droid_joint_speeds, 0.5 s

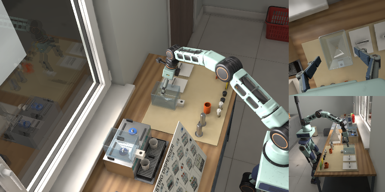R joints 31 63 5 50 0 59 -28, 670 -319 145, 17 0 -98, -1 -100 0, 126. Torso joints 415. Base. Camera 203 919 1583, 30 -59 -75, -93 -36 -8

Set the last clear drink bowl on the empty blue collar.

[-0.01, 0.08, 0.00, 0.01, 0.00, -0.09, 0.00, 0.09, 0.000, 0.000, 0.000, 0.000]
